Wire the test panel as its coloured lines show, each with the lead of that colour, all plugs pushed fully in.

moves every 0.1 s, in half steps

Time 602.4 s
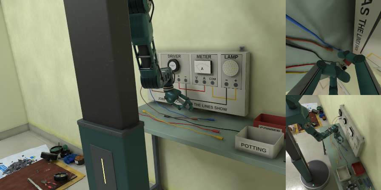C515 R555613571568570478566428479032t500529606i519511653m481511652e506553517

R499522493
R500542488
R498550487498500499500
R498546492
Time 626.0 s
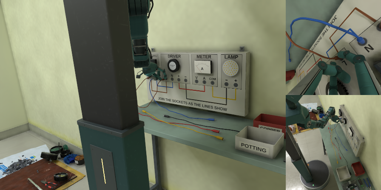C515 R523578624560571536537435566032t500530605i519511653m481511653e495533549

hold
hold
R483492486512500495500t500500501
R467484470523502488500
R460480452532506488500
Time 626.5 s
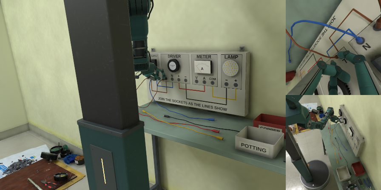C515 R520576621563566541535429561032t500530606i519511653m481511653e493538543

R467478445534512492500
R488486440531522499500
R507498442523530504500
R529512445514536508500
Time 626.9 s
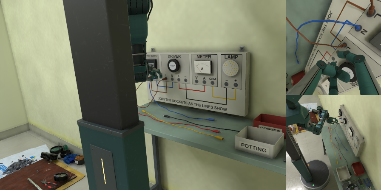C515 R516573610570555545540417539032t500530607i519511653m481511653e491548529

R543524444508538509500
R555534444505538512500
R560538442499538513500
R566542443495538513500
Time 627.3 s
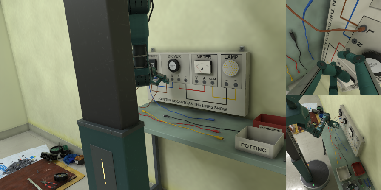C515 R527579597576560527555420523032t500530607i519511653m481511653e495551523

R570546445492536514500
R573550447489536515500
R577552449488536514500
R579554450493534512500
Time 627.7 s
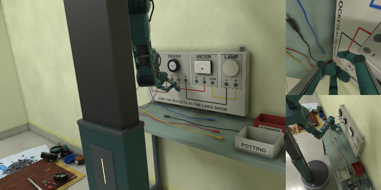C515 R542589586573568503567427512032t500530607i519511653m481511653e502551522

R581556447499534506500
R582558445503534502500
R582558445507534499500
R582558448508534498500
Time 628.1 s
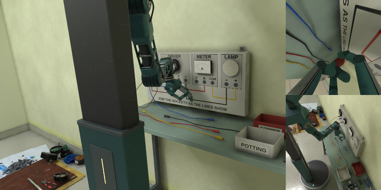C515 R559601574569571486570429494032t500530607i519511653m481511653e508552519

R581558449507534495500
R570550457506530497500
R556540465506524497500
R532522479
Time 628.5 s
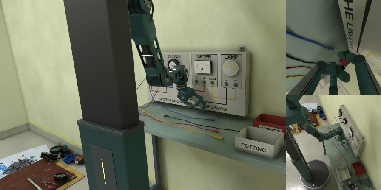C515 R573612565567570474565428475032t500530607i519511653m481511653e514551518

R511508492501504498500
R500500500
hold
R500504500500498500500
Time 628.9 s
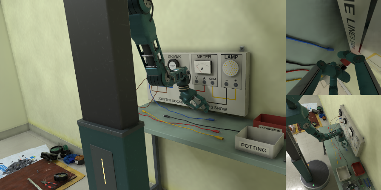C515 R575613563567569473564428474032t500530607i519511653m481511653e514551518

R504524497500490500500
R507542492500484500500
R507546492500484500500
R505538496500488500500
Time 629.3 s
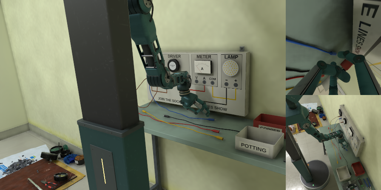C515 R576620563569569479566428479032t500530607i519511653m481511653e514552517

R503530499
R500524500
R500514500
hold
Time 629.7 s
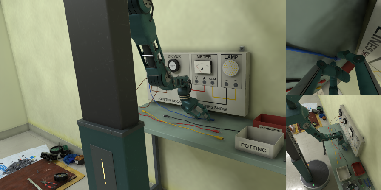C515 R576625562569569481567428481032t500530607i519511653m481511653e515551517

hold
hold
Ri492495500m508495500
Ri488493499m511493499
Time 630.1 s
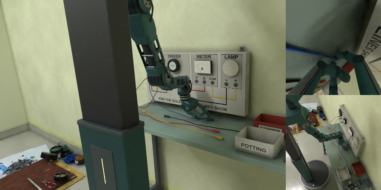C515 R576625562569569481567428481027t500530607i515509653m485509653e515551517

Ri488493498m512493498
Ri491495498m509495498
Ri488493495m512493496
Ri485491493m515492494
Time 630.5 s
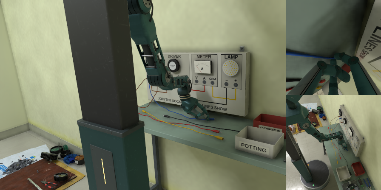C515 R576624563569569481567428481018t500530607i510506654m491505654e515551517

Ri483490491m516491492
Ri481489488m519489488
Ri480489487m519489487
hold
hold
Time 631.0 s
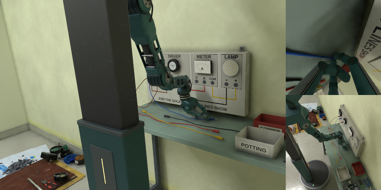C515 R576624563570569481567428481017t500530607i509505654m491505654e515551517

R501484498
R501462498
R502440501
R500432500
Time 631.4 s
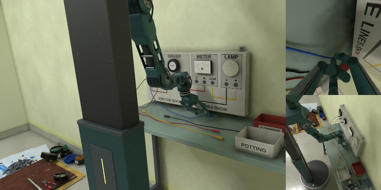C515 R576618563569570481567428481017t500530607i509505654m491505654e513552515

R500428500
R500430500
R502430501
R500438500
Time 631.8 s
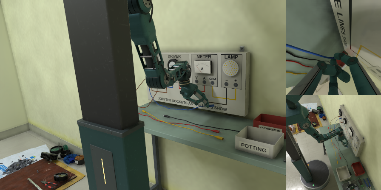C515 R576603562569570481567428481017t500530607i509505654m491505654e513553514

R500460500
hold
hold
hold
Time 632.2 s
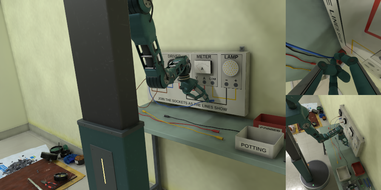C515 R576598562569570481567428481017t500530607i509505654m491505654e513552515

B496500500
B484500500
B471500500
B465500500
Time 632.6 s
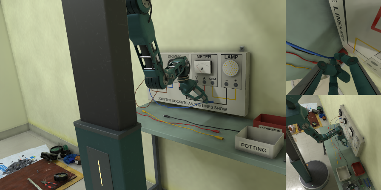C515 R574599559569570480567428481017t500530607i509505654m491505654e509552510

B472500501
R497496496500498500500
hold
R513510514
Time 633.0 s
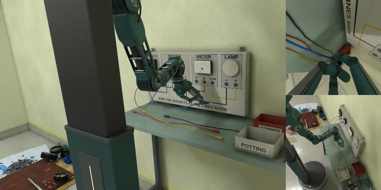C515 R567597551570569482567428482017t500530607i509505654m491505654e505552505

hold
hold
hold
hold
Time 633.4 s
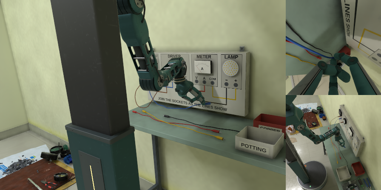C515 R568598553569570481567428482017t500530607i509505654m491505654e505552505

hold
hold
hold
hold
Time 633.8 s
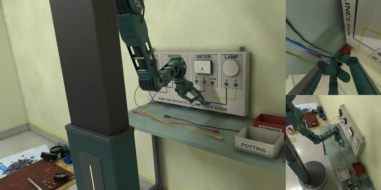C515 R569598553569570481567428482017t500530607i509505654m491505654e505552505

hold
hold
hold
hold
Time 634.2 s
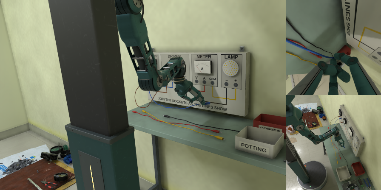C515 R568598552569570481567428482017t500530607i509505654m491505654e505552505

hold
hold
hold
R485492514503490499500
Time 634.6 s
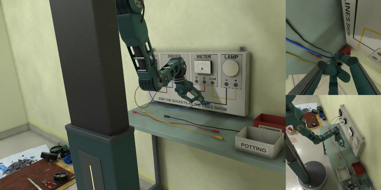C515 R568598553569570481567428482017t500530607i509505654m491505654e505552505

R470486533504480500500
R458480550506470501500
R453476559509466500500
R450476561511464501500
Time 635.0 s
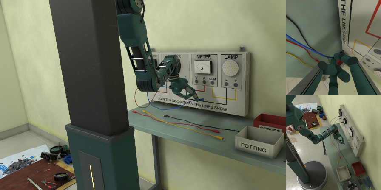C515 R561594562571570497570429492017t500530607i509505654m491505654e502553505

R448476560510462503500
R450476561507462504500
R451476562507462504500
R451474562509464505500
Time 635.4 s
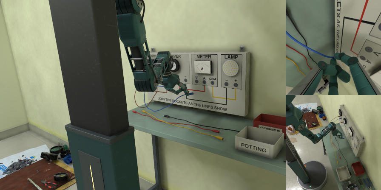C515 R550589575567571520572431507017t500530607i509505654m491505654e500553506

R451474562509464505500
R453476563509462505500
R453476563509462505500
R452476560508464507500
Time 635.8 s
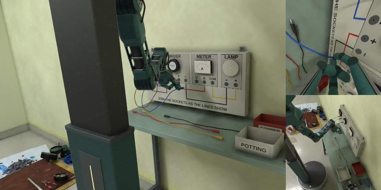C515 R540584589556572541570432521017t500530607i509505654m491505654e499552510

R454474561508464507500
R454476561505462507500
R455476560505464507500
R462480552505470507500
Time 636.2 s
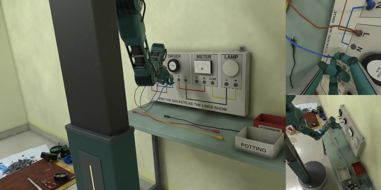C515 R530579602540572557566434536017t500530607i509505654m491505654e500549516

R471484539504476505500
R486490522501486503500
R495496509
hold
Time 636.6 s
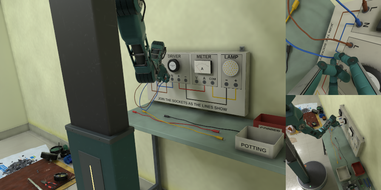C515 R525577608532572562563435543017t500530607i509505654m491505654e501546520

hold
R511500509502500501500
R521500519
R522500522
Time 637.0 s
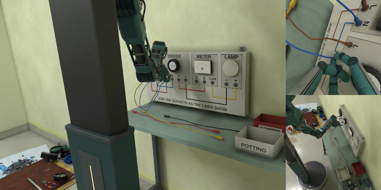C515 R527577610531572562563435542017t500530607i509505654m491505654e502545522

R516500516
R510500510
R507498508
R504498505
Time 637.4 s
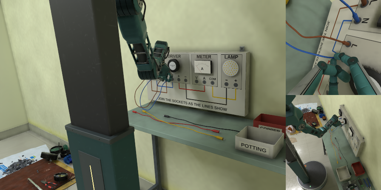C515 R530577612531572562563435543017t500530607i509505654m491505654e503544524

hold
hold
hold
hold
R503500504497502496500
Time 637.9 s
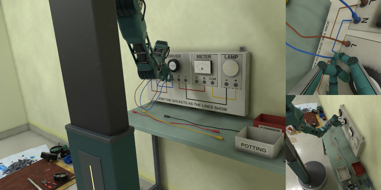C515 R530577613531572562563435543017t500530607i509505654m491505654e503543524

R503500506495502493500
R502500508486500485500
R502500508479500477500
R501498510475500472500
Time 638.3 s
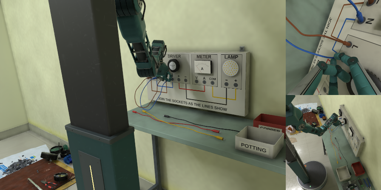C515 R530577613539574556557434548017t500530607i509505654m491505654e502541528

R501500510473500471500
R501500510473500471500
R500500509473500471500
R499500506479500477500
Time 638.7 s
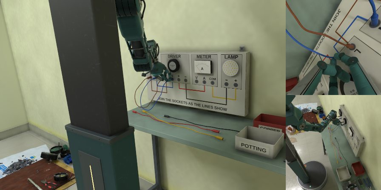C515 R530577614553574542543434561017t500530607i509505654m491505654e497535537

R502498505485500482500
R503500504492500491500
hold
hold
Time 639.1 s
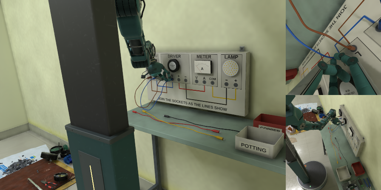C515 R530577614559572536538435566017t500530607i509505654m491505654e495532540

hold
hold
Ri510506500m490506500
hold
Ri510506499m490506499
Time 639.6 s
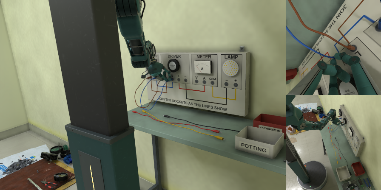C515 R531577614559572536538435566024t500530607i513508653m486508653e496532540

Ri507504500m493504500
Ri502501500m498501500
Rm500500499
Ri499500499
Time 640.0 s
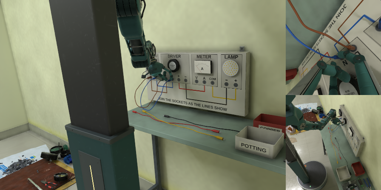C515 R531577614559572536538435566033t500530607i519511654m481511653e496532540

hold
hold
hold
R498506499
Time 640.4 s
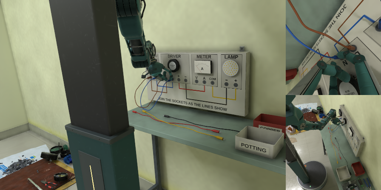C515 R531577614559572536538435566031t500530607i518511652m481511652e496532540

R497510496
R497510496
hold
hold
hold
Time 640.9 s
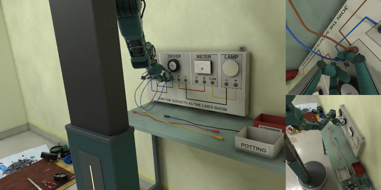C515 R530579614559572536538435566032t500530607i519511652m481511652e495532539

Ri491495500m509495500
Ri489494500m511494500
Ri488493499m511493499
hold
